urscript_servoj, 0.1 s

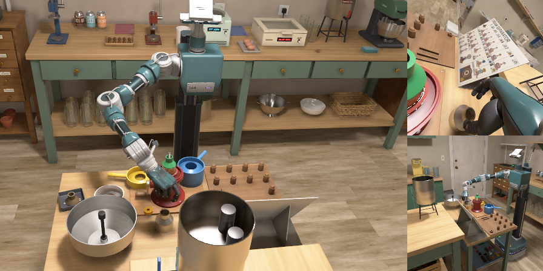R joints 70 47 -74 71 103 -57 -45, 644 -195 144, 2 3 -100, 51 86 4, 53, tips 15 13 124, 24 81 126, 7 81 126, -10 40 66, -21 39 60. Torso joints 693. Base. Camera 1783 -324 1209, -81 18 -56, 17 98 8
servoj([1.2278, 0.8172, -1.2835, 1.2425, 1.7975, -0.9964, -0.7870])
rq_move(114)
set_thumb([0.015, 0.013, 0.124])
set_index([0.024, 0.081, 0.126])
set_middle([0.007, 0.081, 0.126])
set_ring([-0.010, 0.040, 0.066])
set_little([-0.021, 0.039, 0.060])
set_torso([0.693])
set_base([0.000, 0.000, 0.0000])

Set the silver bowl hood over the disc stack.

servoj([1.2221, 0.7234, -1.2808, 1.0714, 1.7972, -1.0213, -0.8835])
rq_move(115)
set_thumb([0.015, 0.014, 0.125])
set_index([0.024, 0.080, 0.126])
set_ring([-0.010, 0.040, 0.065])
set_little([-0.021, 0.040, 0.059])
set_base([0.000, 0.000, 0.0003])
